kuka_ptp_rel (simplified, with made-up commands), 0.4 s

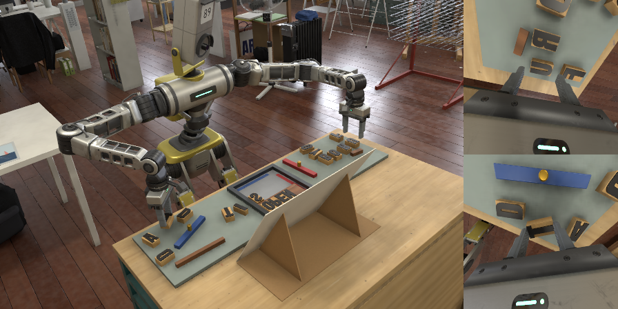R joints 112 77 -120 114 -89 81 -7, 370 -360 59, -1 0 -100, 67 -74 -1, 50. L joints 66 67 -59 82 80 -97 104, 457 450 74, 0 -1 -100, -100 -3 0, 64. Torso joints 381. Base. Camera 1405 -774 904, -71 48 -51, 60 79 -10

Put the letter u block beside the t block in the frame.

R: PTP_REL {A1 -0.14, A2 -7.87, A3 3.41, A4 1.01, A5 3.17, A6 0.98, A7 27.27}
R: GRIP(41.8)
